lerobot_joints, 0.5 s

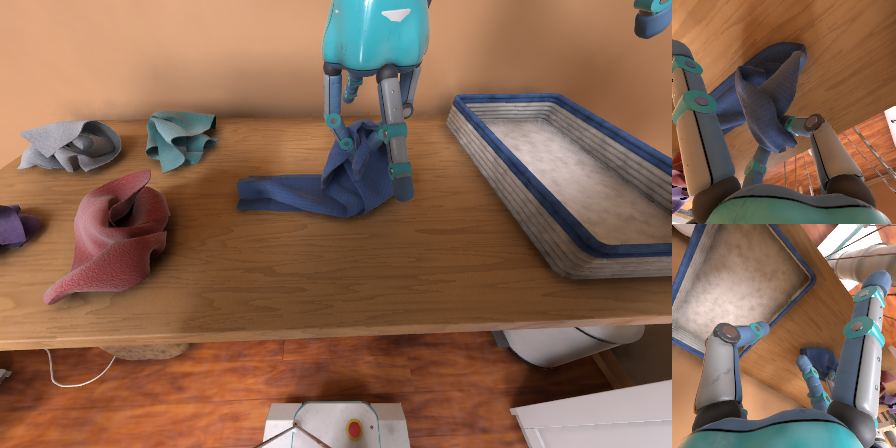R joints 66 66 -49 124 94 -101 -19, 369 -250 207, 1 0 -100, -1 100 0, 47, tips 0 -30 123, 92 0 112, 0 30 123, -96 0 109. L joints 79 16 -72 89 -101 88 7, 394 -35 97, 0 -4 -100, 19 -98 4, 1, tips 0 2 120, 98 0 107, 0 -12 124, -98 0 107. Torso joints 511. Base. Head 0 48. Camera 155 0 233, 67 0 -74, 0 -100 0
{"right_j1.pos": 66.1, "right_j2.pos": 65.6, "right_j3.pos": -48.8, "right_j4.pos": 124.5, "right_j5.pos": 94.4, "right_j6.pos": -100.9, "right_j7.pos": -18.7, "right_grip.pos": 37, "right_thumb_x.pos": 0.0, "right_thumb_y.pos": -30.4, "right_thumb_z.pos": 123.2, "right_index_x.pos": 91.9, "right_index_y.pos": 0.0, "right_index_z.pos": 112.3, "right_middle_x.pos": 0.0, "right_middle_y.pos": 29.8, "right_middle_z.pos": 123.4, "right_ring_x.pos": -95.7, "right_ring_y.pos": 0.0, "right_ring_z.pos": 109.1, "left_j1.pos": 79.0, "left_j2.pos": 15.9, "left_j3.pos": -71.8, "left_j4.pos": 89.1, "left_j5.pos": -101.3, "left_j6.pos": 88.4, "left_j7.pos": 7.5, "left_grip.pos": 1, "left_thumb_x.pos": 0.0, "left_thumb_y.pos": 2.4, "left_thumb_z.pos": 120.1, "left_index_x.pos": 97.9, "left_index_y.pos": 0.0, "left_index_z.pos": 106.9, "left_middle_x.pos": 0.0, "left_middle_y.pos": -12.1, "left_middle_z.pos": 124.0, "left_ring_x.pos": -97.9, "left_ring_y.pos": 0.0, "left_ring_z.pos": 107.0, "t1.pos": 511.1, "forward.pos": 0.0, "left.pos": 0.0, "turn_left.pos": 0.0, "pan.pos": 0.0, "tilt.pos": 48.0}

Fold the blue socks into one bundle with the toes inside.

{"right_j1.pos": 66.2, "right_j2.pos": 65.6, "right_j3.pos": -48.8, "right_j4.pos": 124.5, "right_j5.pos": 94.4, "right_j6.pos": -100.9, "right_j7.pos": -18.7, "right_grip.pos": 37, "right_thumb_x.pos": 0.0, "right_thumb_y.pos": -30.2, "right_thumb_z.pos": 123.1, "right_index_x.pos": 95.9, "right_index_y.pos": 0.0, "right_index_z.pos": 108.3, "right_middle_x.pos": 0.0, "right_middle_y.pos": 29.8, "right_middle_z.pos": 123.4, "right_ring_x.pos": -95.5, "right_ring_y.pos": 0.0, "right_ring_z.pos": 109.2, "left_j1.pos": 82.0, "left_j2.pos": 12.8, "left_j3.pos": -70.7, "left_j4.pos": 86.5, "left_j5.pos": -99.6, "left_j6.pos": 91.3, "left_j7.pos": 13.1, "left_grip.pos": 0, "left_thumb_x.pos": 0.0, "left_thumb_y.pos": -2.2, "left_thumb_z.pos": 117.3, "left_index_x.pos": 100.0, "left_index_y.pos": 0.0, "left_index_z.pos": 104.6, "left_middle_x.pos": 0.0, "left_middle_y.pos": 2.2, "left_middle_z.pos": 116.4, "left_ring_x.pos": -99.4, "left_ring_y.pos": 0.0, "left_ring_z.pos": 105.2, "t1.pos": 511.1, "forward.pos": -0.1, "left.pos": 0.0, "turn_left.pos": 0.0, "pan.pos": 0.1, "tilt.pos": 48.0}
